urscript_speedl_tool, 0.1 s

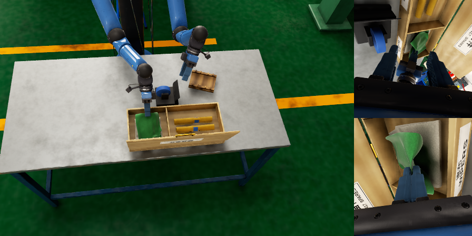R -48 1363 764, 9 74 -67, -9 67 73, 4. L 128 1233 918, -28 78 -56, 14 -55 -82, 53. Base. Camera 2312, 7 88 48, 100 -8 0

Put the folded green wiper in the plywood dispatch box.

speedl(in_tool([0.002, 0.016, -0.002, -0.06, 0.05, -0.05]), a=5) # right
rq_move(255) # right
speedl(in_tool([0.000, 0.000, 0.000, 0.00, 0.00, 0.00]), a=5) # left
rq_move(112) # left
set_base([0.000, 0.000, 0.00])
